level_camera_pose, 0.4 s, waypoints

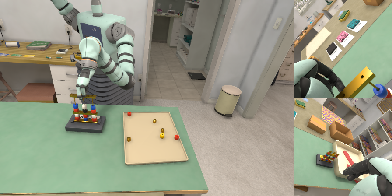R -502 62 917, 0 100 0, -56 0 -83, 81, tips 13 -10 103, 18 89 104, 3 90 105. L -220 387 585, -3 100 -1, -1 1 100, 5, tips 15 -26 90, 15 -50 92, 5 -37 53. Base. Camera 536, 5 53 85, 100 -9 0
R374515479500600500444500417081t500500500i500500500m500500500 L445597396497600499499501600005t500500500i500500500m500500500 B500500500

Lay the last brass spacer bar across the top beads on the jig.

L445598396497600499499501600000t501493497i501506497
